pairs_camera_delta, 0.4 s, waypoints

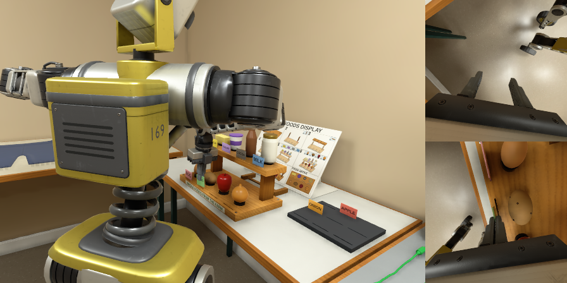R -48 142 1058, -10 93 34, 84 -10 53, 1. L -349 76 995, -3 97 24, -11 23 -97, 59. Base. Camera 462, 3 -97 -24

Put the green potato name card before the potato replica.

R: position x=+4 y=+3 z=+3 rotation rx=+0.0 ry=+0.5 rz=+0.1 grip=-1 | L: position x=+0 y=+0 z=+0 | base forward=+0 left=+0 turn_left=+0.0
